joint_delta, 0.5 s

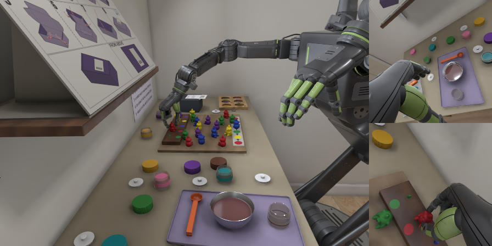R joints 92 31 -106 71 77 -47 37, 645 -158 63, -5 0 -100, 98 21 -5, 12, tips 15 27 125, 15 64 126, 7 45 64, -10 42 58, -21 41 52. L joints 36 86 -4 118 84 -88 28, 397 400 273, 0 0 -100, -100 0 0, 96, tips 15 12 123, 21 -106 124, 4 -106 125, -13 -107 122, -28 -104 102. Torso joints 349. Base. Camera 714 834 458, -12 -92 -37, -99 15 -6

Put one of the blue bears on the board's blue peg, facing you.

R502501501501501498499510t500494500i500508499m500500508r500499506l500499504 B500500500
